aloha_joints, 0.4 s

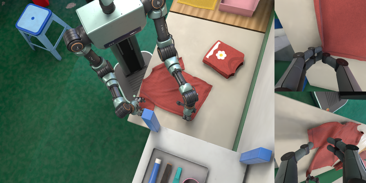R joints 9 -9 97 21 -112 -143, 430 -78 54, -14 47 -87, -85 39 35, 36, tips 0 -27 145, 12 26 146, -12 26 146. L joints 31 -7 68 1 -85 -56, 631 146 48, 23 -14 -96, -49 84 -24, 0, tips 0 0 142, 12 -4 146, -12 0 144. Torso joints 745. Base. Camera 908 -47 1695, -33 -1 -94, 42 89 -16
[0.535, -0.124, 1.190, 0.024, -1.484, -0.973, 0.00, 0.000, 0.000, 0.142, 0.012, -0.004, 0.146, -0.012, 0.000, 0.144, 0.151, -0.159, 1.686, 0.365, -1.949, -2.489, 0.28, 0.000, -0.027, 0.145, 0.012, 0.026, 0.146, -0.012, 0.026, 0.146, 0.745, 0.000, 0.000, 0.000]

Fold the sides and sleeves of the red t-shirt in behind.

[0.561, -0.150, 1.142, 0.000, -1.462, -0.960, 0.00, 0.000, -0.015, 0.132, 0.012, 0.013, 0.136, -0.012, 0.012, 0.137, 0.173, -0.112, 1.665, 0.414, -1.947, -2.481, 0.28, 0.000, -0.027, 0.145, 0.012, 0.026, 0.146, -0.012, 0.026, 0.146, 0.745, -0.005, 0.012, 0.000]
